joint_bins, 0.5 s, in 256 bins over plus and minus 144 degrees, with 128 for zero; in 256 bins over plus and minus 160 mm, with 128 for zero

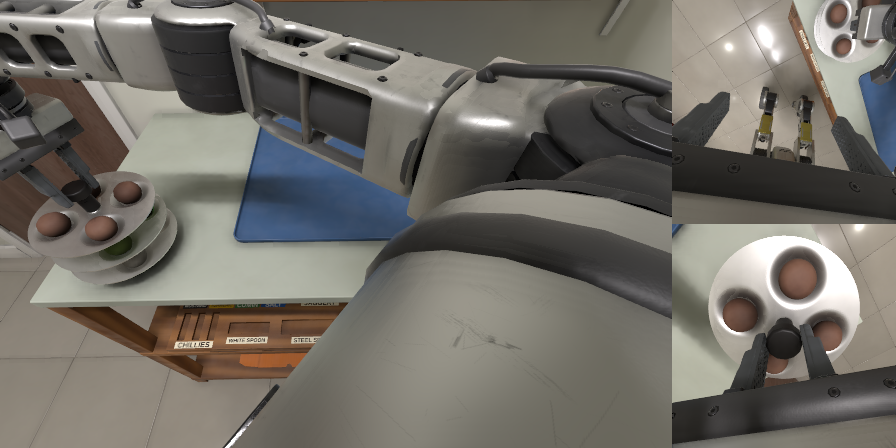R joints 90 1 -86 39 -93 92 -159, 589 -52 167, 0 0 -100, -28 96 0, 34. L joints 141 16 -122 68 -41 98 -138, 461 108 434, 0 0 -100, 0 -100 0, 110. Torso joints 394. Base. Head -51 52. Camera 87 -59 480, 39 -48 -79, -78 -63 0

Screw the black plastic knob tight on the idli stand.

128 128 128 129 128 128 183 1 128 128 128 128 128 128 128 255 128 128 128 128 128 128
